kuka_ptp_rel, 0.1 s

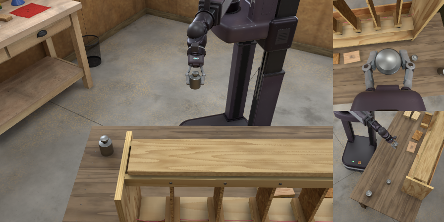R joints -56 6 26 18 -43 157, 384 565 1211, 24 72 -65, 95 -32 -1, 40. Torso joints 838. Camera 672 1432 1862, -15 -74 -65, -97 22 -3

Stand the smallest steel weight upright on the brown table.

PTP_REL {A1 0.26, A2 -0.4, A3 -3.0, A4 0.05, A5 -0.21, A6 -0.09}
GRIP(30.1)
